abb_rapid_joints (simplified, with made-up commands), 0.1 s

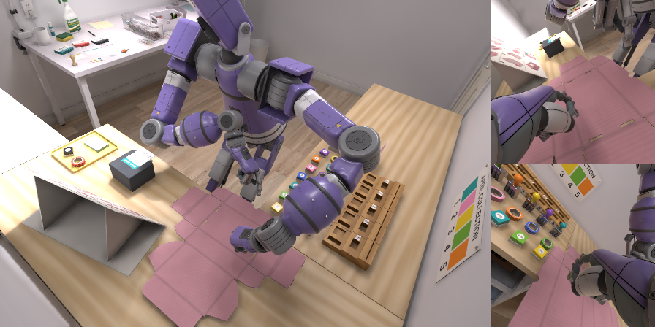R joints 72 0 -86 128 20 -91 22, 248 184 119, 28 0 -96, 16 99 4, 0, tips 33 78 94, 28 110 121, 5 41 64, -10 38 59. L joints 128 68 -131 93 129 -57 -82, 409 321 64, -13 11 -98, -3 99 12, 0, tips 33 -78 94, 28 -107 122, 6 -40 64, -10 -38 58. Torso joints 420. Base. Camera 817 503 838, -63 -35 -69, -56 83 9
T_ROB_R: MoveAbsJ [72.3,0.2,-86.2,128.4,20.1,-90.9,22.3], v10, fine, tool0;
T_ROB_R: g_MoveTo 0.0;
T_ROB_R: Set_thumb [33.2,77.7,94.1];
T_ROB_R: Set_index [28.4,110.3,120.9];
T_ROB_R: Set_middle [5.4,40.6,63.7];
T_ROB_R: Set_ring [-9.8,37.7,58.7];
T_ROB_L: MoveAbsJ [128.2,68.1,-130.8,93.4,129.1,-57.5,-81.7], v10, fine, tool0;
T_ROB_L: g_MoveTo 0.0;
T_ROB_L: Set_thumb [32.5,-78.1,94.4];
T_ROB_L: Set_index [27.7,-107.3,122.5];
T_ROB_L: Set_middle [5.6,-40.3,64.1];
T_ROB_L: Set_ring [-10.1,-37.7,58.3];
Set_torso [420.2];
Set_base [0.0,0.0,0.0];

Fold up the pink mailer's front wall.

T_ROB_R: MoveAbsJ [66.6,1.4,-89.6,127.7,15.3,-89.1,27.1], v300, fine, tool0;
T_ROB_R: Set_index [27.8,111.1,120.9];
T_ROB_R: Set_middle [5.4,40.1,64.1];
T_ROB_R: Set_ring [-9.8,37.7,58.6];
T_ROB_L: MoveAbsJ [123.4,75.5,-126.9,102.7,119.5,-50.3,-79.2], v400, fine, tool0;
T_ROB_L: Set_thumb [32.9,-78.2,94.5];
T_ROB_L: Set_index [28.5,-109.0,121.8];
T_ROB_L: Set_middle [5.5,-40.0,64.6];
Set_base [0.2,0.0,0.0];
